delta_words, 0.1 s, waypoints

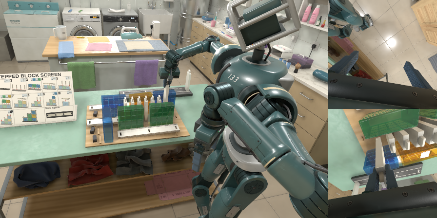R 61 610 1239, -8 95 29, -97 0 -25, 15. L 160 481 517, 0 100 1, -55 1 -83, 110. Base. Camera 855, 4 53 85, 100 -7 0

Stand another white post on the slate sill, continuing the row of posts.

R left 19 up 68 away 59 tipaway 0 close 15 L down 1 tipaway 0 B500500500
